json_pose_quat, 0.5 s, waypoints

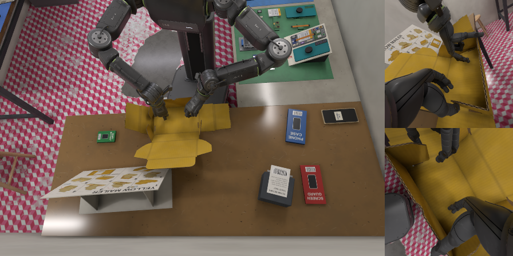R 473 -9 42, -52 -35 -78, 65 42 -63, 81, tips 13 -8 104, 20 86 105, 5 86 105, -8 34 55, -18 33 50. L 474 148 62, 1 -1 -100, -80 61 -2, 32, tips 13 -17 105, 20 -61 105, 5 -62 105, -8 -34 56, -18 -33 50. Base. Camera 935 375 1089, -34 -19 -92, -25 96 -11
{"right": {"position": [0.473, -0.009, 0.042], "rotation": [0.153, -0.449, -0.830, 0.295], "gripper": 0.081, "thumb": [0.013, -0.008, 0.104], "index": [0.020, 0.086, 0.105], "middle": [0.005, 0.086, 0.105], "ring": [-0.008, 0.034, 0.055], "little": [-0.018, 0.033, 0.050]}, "left": {"position": [0.474, 0.148, 0.062], "rotation": [0.003, -0.444, 0.896, -0.008], "gripper": 0.032, "thumb": [0.013, -0.017, 0.105], "index": [0.020, -0.061, 0.105], "middle": [0.005, -0.062, 0.105], "ring": [-0.008, -0.034, 0.056], "little": [-0.018, -0.033, 0.050]}, "base": [0.000, 0.000, 0.000]}

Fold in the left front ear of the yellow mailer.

{"right": {"position": [0.470, -0.011, 0.034], "rotation": [0.162, -0.445, -0.826, 0.305], "thumb": [0.012, -0.008, 0.104], "index": [0.021, 0.097, 0.100], "middle": [0.007, 0.105, 0.101], "little": [-0.018, 0.033, 0.049]}, "left": {"position": [0.467, 0.097, 0.058], "rotation": [0.028, -0.438, 0.897, 0.042], "gripper": 0.030, "thumb": [0.013, -0.019, 0.104], "ring": [-0.008, -0.034, 0.055]}}
